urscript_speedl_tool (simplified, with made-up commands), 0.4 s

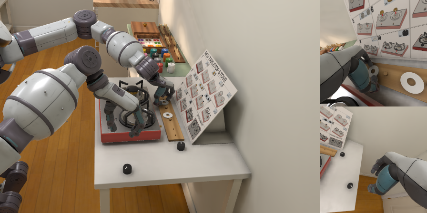R -72 605 810, 0 100 0, 98 0 -18, 43, tips 22 26 153, 33 90 154, 9 89 154. L 81 830 1349, 0 100 0, -64 0 -77, 22, tips 24 -28 133, 25 -87 135, 9 -54 88. Base. Camera 843, 4 53 84, 100 -8 0

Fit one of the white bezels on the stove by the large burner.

right: speedl(in_tool([0.000, 0.000, 0.000, 0.00, 0.00, 0.00]), a=5)
right: rq_move(164)
right: set_thumb([0.000, 0.000, 0.000])
right: set_index([0.000, 0.000, 0.000])
right: set_middle([0.000, 0.000, 0.000])
left: speedl(in_tool([-0.001, 0.001, -0.060, 0.00, 0.00, 0.00]), a=5)
left: rq_move(240)
left: set_thumb([0.000, 0.000, 0.000])
left: set_index([0.000, 0.000, 0.000])
left: set_middle([0.000, -0.001, -0.010])
set_base([0.000, 0.000, 0.000])
